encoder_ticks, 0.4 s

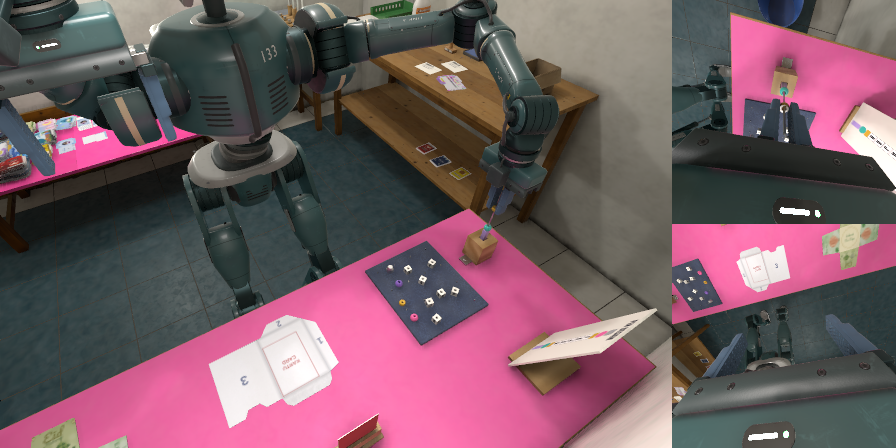R joints 152 34 -122 81 -44 106 -141, 416 -220 487, 0 0 -100, 0 -100 0, 110. L joints 111 61 -119 90 -80 80 -64, 483 385 165, 0 1 -100, 100 1 0, 13. Torso joints 377. Base. Camera 817 -159 702, -61 31 -73, 47 88 -3
3772,2438,658,2975,1549,3251,446,110,3316,2744,691,3071,1138,2958,1319,13,377,0,0,2048

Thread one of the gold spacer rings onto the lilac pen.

3772,2438,657,2976,1549,3250,446,110,3297,2739,663,3070,1132,2912,1320,10,377,0,0,2048
